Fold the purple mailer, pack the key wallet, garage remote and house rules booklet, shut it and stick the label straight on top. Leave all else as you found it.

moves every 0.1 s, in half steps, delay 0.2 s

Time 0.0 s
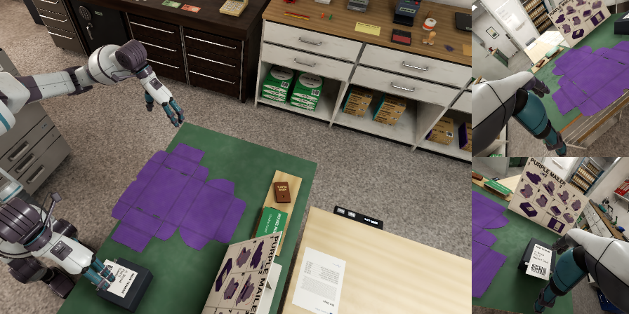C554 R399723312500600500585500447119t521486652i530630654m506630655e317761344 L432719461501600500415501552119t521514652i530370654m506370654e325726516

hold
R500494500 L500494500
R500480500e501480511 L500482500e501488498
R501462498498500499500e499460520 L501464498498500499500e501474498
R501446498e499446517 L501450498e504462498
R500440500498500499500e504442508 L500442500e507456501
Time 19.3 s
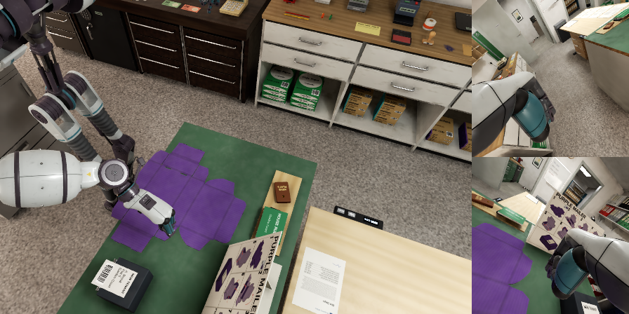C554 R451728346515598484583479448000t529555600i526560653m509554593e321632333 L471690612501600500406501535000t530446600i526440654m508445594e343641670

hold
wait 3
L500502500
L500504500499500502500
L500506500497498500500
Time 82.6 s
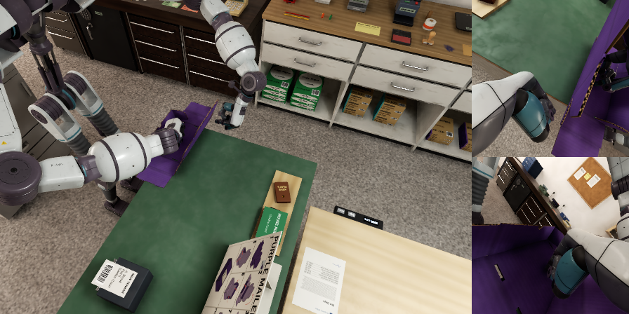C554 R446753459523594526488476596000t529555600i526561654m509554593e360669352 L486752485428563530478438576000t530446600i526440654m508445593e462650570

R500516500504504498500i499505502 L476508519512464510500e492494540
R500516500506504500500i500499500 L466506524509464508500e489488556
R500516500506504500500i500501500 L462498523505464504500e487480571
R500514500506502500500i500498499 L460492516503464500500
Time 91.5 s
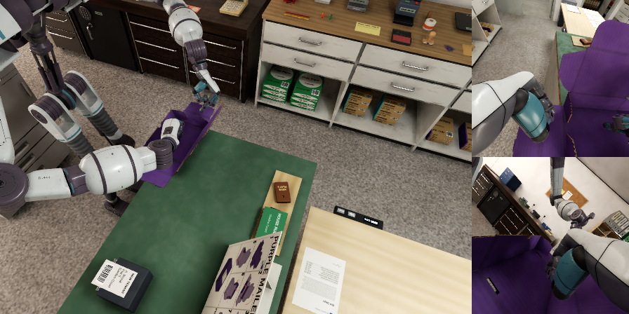C554 R445745458524585547495453588000t530553600i526557653m509554593e349678350 L468743495463576446407464513000t530446600i526440654m508445593e415682633

R495490488498498499500 L508500528479530503500
R493494486497498497500 L508500525476528503500
R493498486498498496500 L503500521472526502500
R493504486500500494500 L498504514470520501500
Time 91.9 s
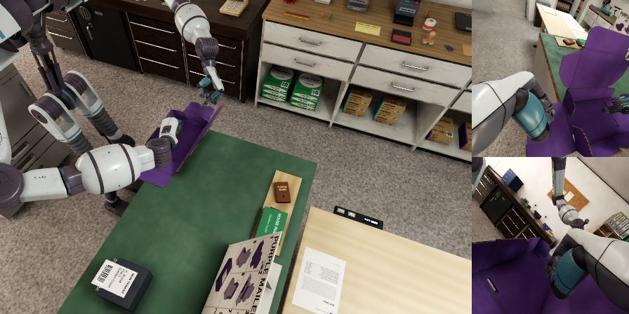C554 R444742456524586546494454589000t530554600i526560654m509554593e348675349 L470741502449567446415468541000t530446600i526440654m508445593e414676638

R490510487500500494500 L493506505467514498500
R492512488 L484508494465504494500
R492516491501500496500e488502498 L478510486465494492500
R494518492501502496500 L474512478469486490500
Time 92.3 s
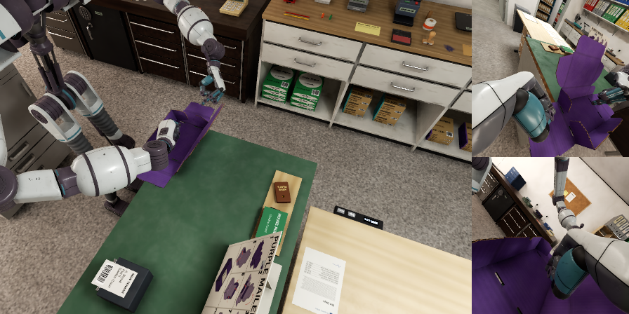C554 R443742453527585545491455589000t530554600i526560654m509554593e344675347 L469741504443556440421480557000t530446600i526440654m508445593e410680638

R495524493500502494500 L475512474475482489500
R495532496500502494500 L480512478482484493500
R497540497501502493500 L486512483490490497500
R498546499501502493500 L493510489
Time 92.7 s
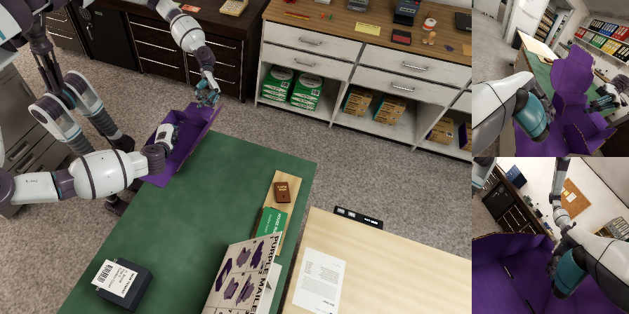C554 R442746451530584545491455589000t530554600i526560654m509554593e342676347 L465743499453547425415497552000t530446600i526440654m508445593e400689639

R499544502502502494500 L495510490
R499526502 L498504496498500499500
L498502499e503498500
L500502500500500500500e504494501
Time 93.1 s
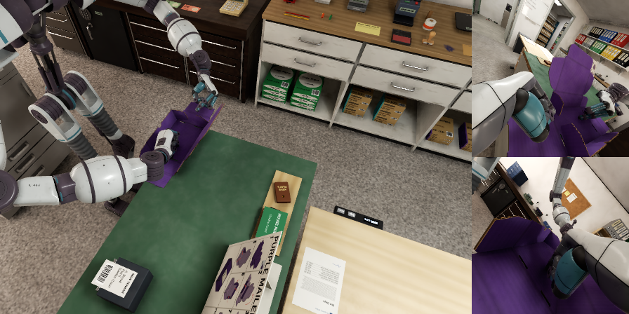C554 R442754451535582546490454588000t530554600i526561654m509554593e339683349 L463745497456545423413500550000t530446600i526440654m508445593e397693638

hold
Ri501497499
Lt500499501i500498501
Ri501496499 Lt498501515i498477504m500497508
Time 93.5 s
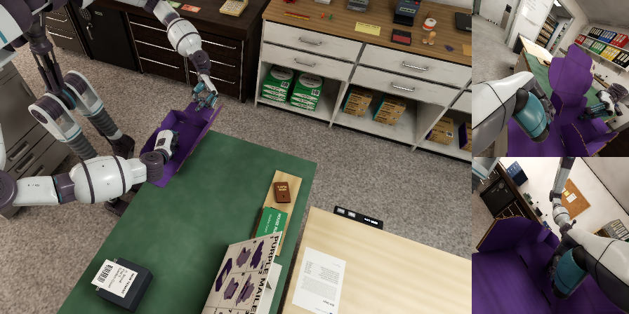C554 R442754451535581546490454588000t530554600i525561654m509554593e339683350 L463745497456545423413500550000t530446600i526440654m508445593e397693638

L502500501t495520542i496445502m498478533
Lt495555550i501418487m497434546
Ri501496499 Lt495588523i506421474m498411530
Ri500496499 Lt496581492i507451475m499416505
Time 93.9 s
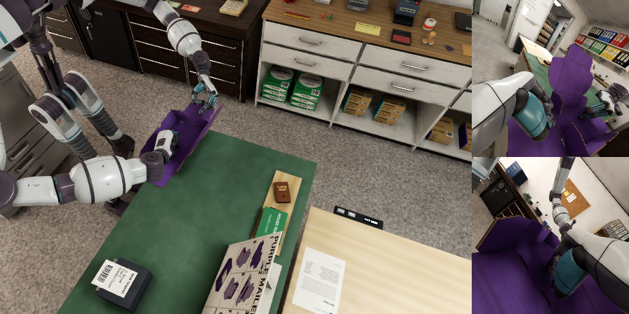C554 R442754451535581546490454588000t530554600i526561654m509554593e339683350 L463745497456545423413500550012t527453628i523405658m507436615e397693638

Ri500495498 Lt499550479i505480485
Lt498520485i502494494m500480493
hold
Ri500497499
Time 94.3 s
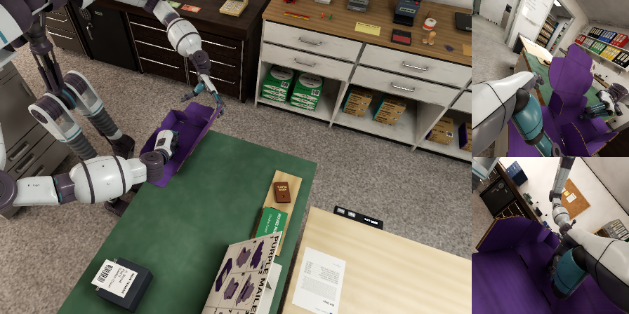C554 R442754451535581546490454588000t530554600i526560654m509554593e339683350 L463745497456545423413500550119t521539637i530342632m505343633e397693638

Lt500500499m500499500
L505502504502504501500t500500499
Ri501496499 L515504516500516506500
L528508529501528508500
Ri501495498 L531510537502534510500
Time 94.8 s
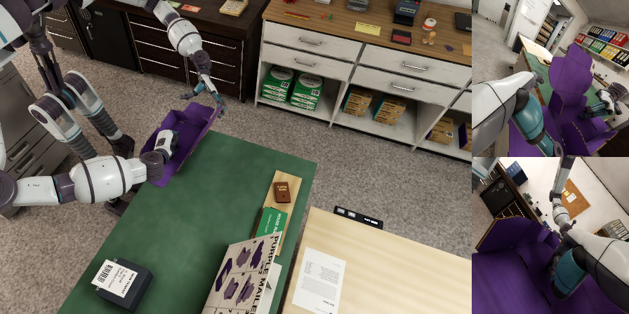C554 R442754451535581546490454588000t530554600i526560654m509554593e339683350 L463745497454545424414499552119t521545630i530340631m505340631e397693638

L526510528504528508500
L506514500502508501500
Ri501493498 L485518469498488496500
L467516449498476490500
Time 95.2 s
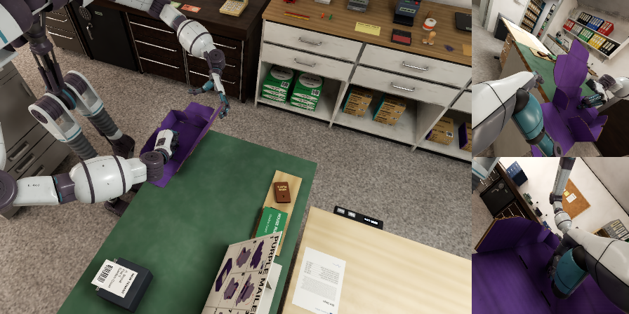C554 R442754451535581546490454588000t530555600i526561654m509554593e339683350 L468747504437543435426494567119t521544630i530340631m505340631e402696632

L464512441498474490500e477508512
L468514439498482493500
L474518441500492497500
L480512443
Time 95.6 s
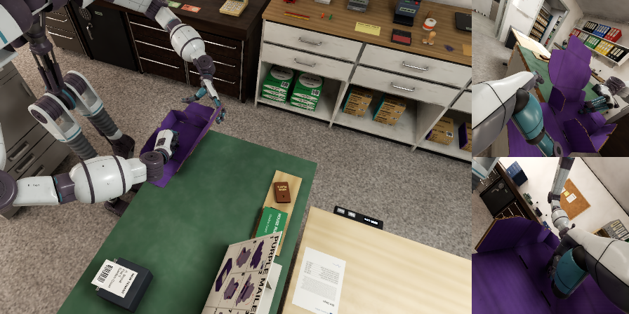C554 R442754451535581546490454588000t530555600i526560654m509554593e339683350 L462750493450545426417499556119t521544630i530340631m505340631e399698633

L478508455
L469504481
L465502504500496500500
Ri501493497 L468502510500490500500
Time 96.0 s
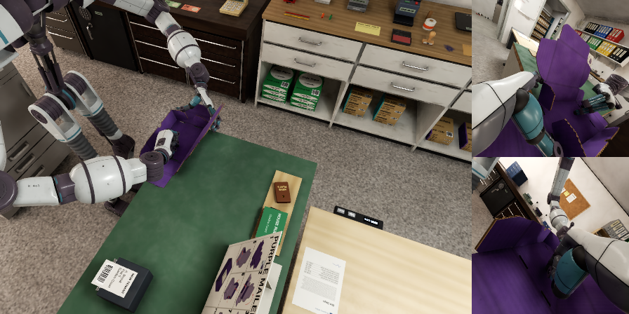C554 R442754451535581546490454588000t530555600i526561654m509554593e339683349 L457753483451545425416500554119t521544630i530340631m505340631e400702629

L475500502500486500500
Ri501493497 L484500497500488500500
Ri501492497 L492500494500490500500i499501500
L496502489500490500500e530468505
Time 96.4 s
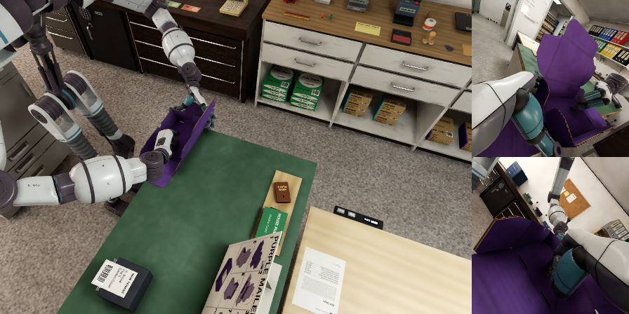C554 R442754452535581546490454588000t530555600i526560654m509554593e339683349 L451753484457545422412500548119t521544630i530339630m505340631e398699633

L494500485500490500500e556448503
L495500490500490500500i500501501
Ri502491497 L496502502502492501500
Li501501501e537460500
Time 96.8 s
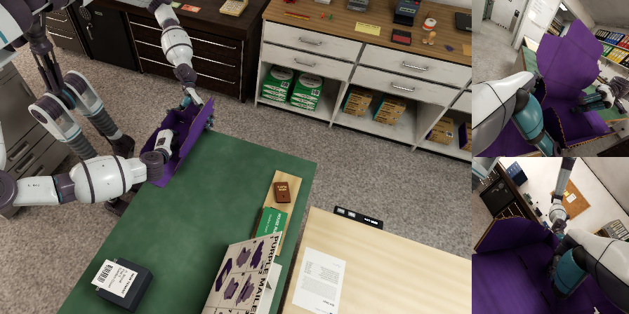C554 R442754451535581546490454588000t530555600i526560654m509554593e339683350 L451753481463545419409500541119t521545630i529340630m505340631e404692635

Ri501492497 L502502501500498500500
Ri501493497 Lt502500501
hold
Lt501500500
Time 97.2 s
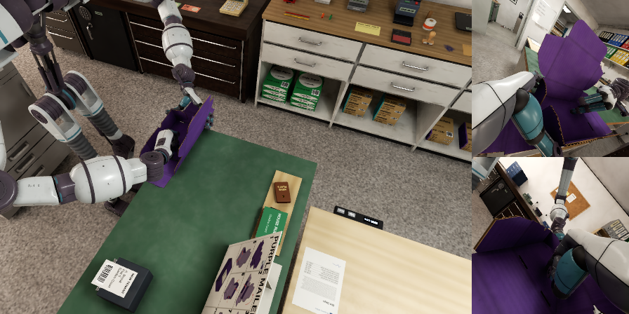C554 R442754451535581546490454588000t530554600i526560654m509554593e339683350 L450753482465545418408500539119t521545630i530340630m505340631e410685635

Lm500503503
Ri501494498 L501500498m500507506
Lm500510509
Ri501493497 Lm500511510
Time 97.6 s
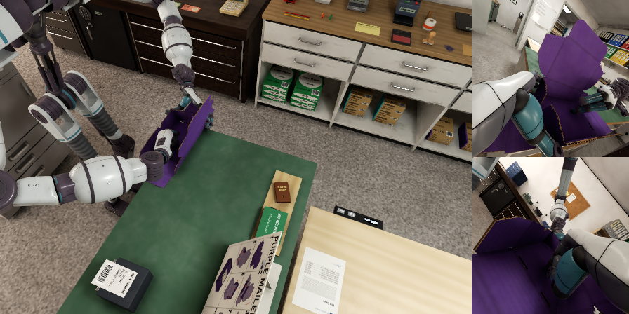C554 R442754451535581546490454588000t530555600i526560654m509554593e339683350 L450753482466545418408500539119t522545630i530340630m505341633e410685635

Ri501492497 Lm500511509
Lm500511509
Ri502490496 Lt500494505i500504503m500501499
Ri501491496 Lt500488509i500508505m501502498
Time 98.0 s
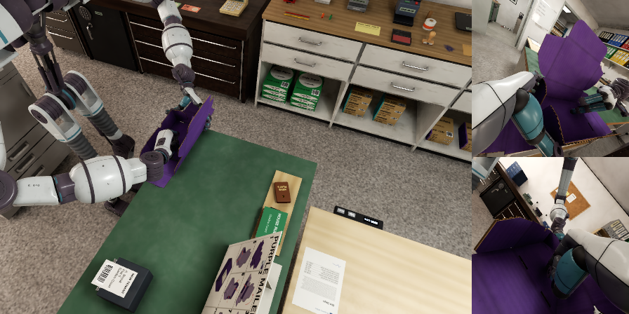C554 R442754451535581546490454588000t530555600i526560654m509554593e339683350 L450752482466545418408500538119t522545630i530341630m505352644e410685635

Ri501492496 Lt500481513i499513507m501505498
Lm501507500
Ri501494497 Lt500486508i500510506m500511504
Ri501496498 Lm500511504
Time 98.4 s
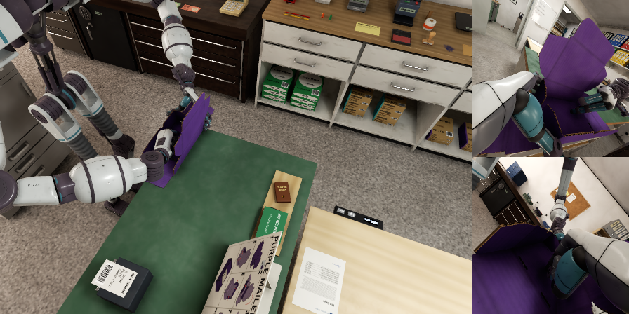C554 R442754452535581546490454588000t530555600i526560653m509554593e339683350 L450752482465545418408500539119t521534638i529350636m506353642e410685635

L500502497m500512505
Ri502489496 Lt500493502i500505503m500512504
Ri501493498 Lt500488505i500508505m500510505
Ri503485494 Lt501487506i500509506m501510505
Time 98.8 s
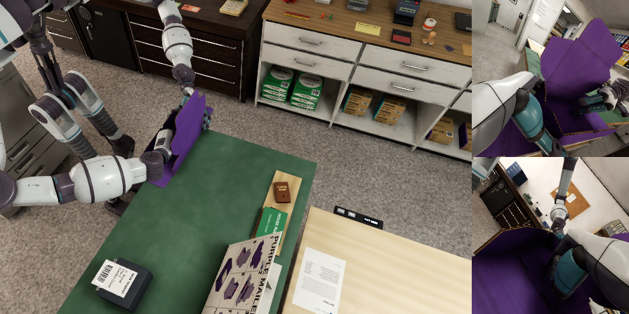C554 R442754451535581546490454588000t530555600i526561653m509554593e339683349 L451752482466545418408500538119t522523645i529357640m505359645e410685635

Ri502487495 L496500499t501487505i500508505m501510505
Ri502486494 Lt501488503i500508504m500512504
Ri501484492 Lt500488503i500510505m500513505
Ri503485493 L497500495t500487503m500514504
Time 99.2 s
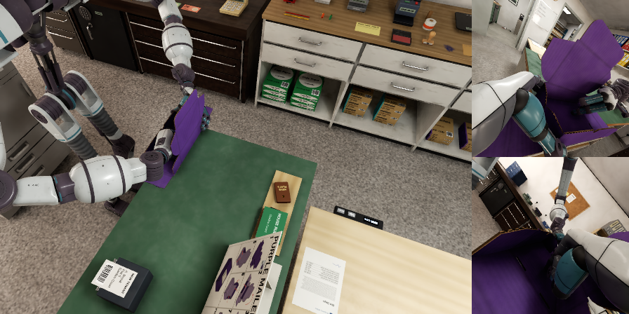C554 R442753452535581547490454588000t530555600i527557653m509554593e339683350 L451752482467545417407501538119t522517648i530360644m506361648e411684635

Lt500486503i500511505m500514504
Ri503485493 Lt500485503
Ri503486493
L495500493
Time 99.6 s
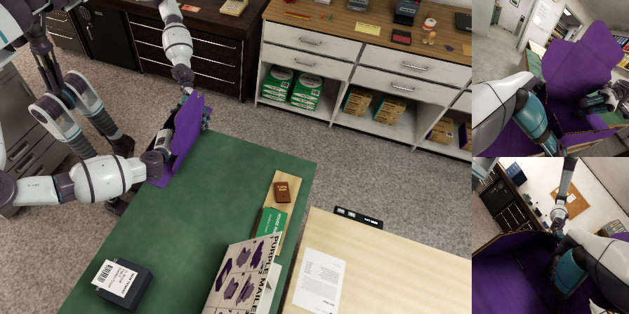C554 R442753452535581547490454588000t530554600i527555652m509554593e338683350 L451752482468545417407501537119t522517648i530361646m506362650e412683635

hold
L497498495
hold
L497498495
hold
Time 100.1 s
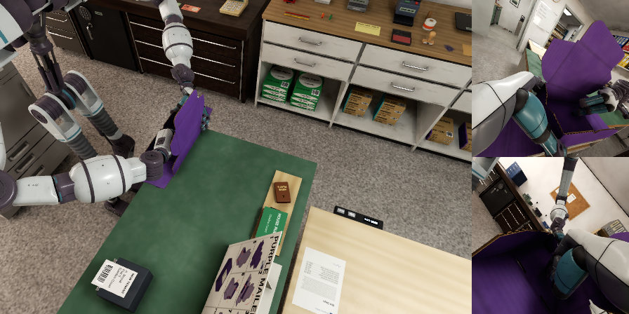C554 R442753452535581547490454588000t530554600i527555652m509554593e339683350 L451752482468545417407501537119t522517648i529361646m505362650e413683635

hold
L497498495t501485503
hold
L497496495
Ri503487494
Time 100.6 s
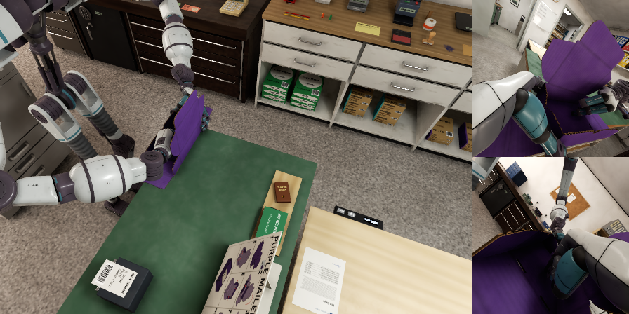C554 R442753452535581547490454588000t530554600i527554652m509554593e339683349 L451752481468545417407501537119t521517648i529361646m505362650e413682634

hold
Lt503484504m501513503
Ri502489494 L495498496
Ri502490495
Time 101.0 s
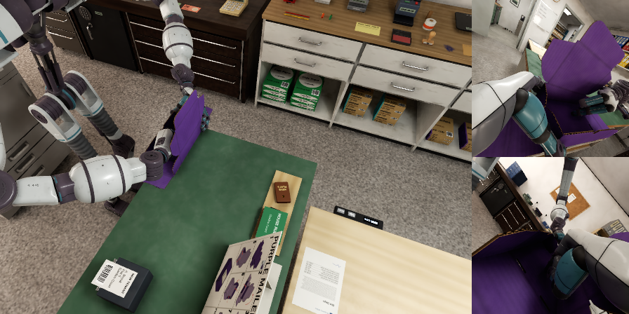C554 R442753452535581546490454588000t530554600i527554652m509554593e338683349 L451752481468545417407501537119t521517648i529361646m505362650e414682634

hold
Ri502488494
hold
hold
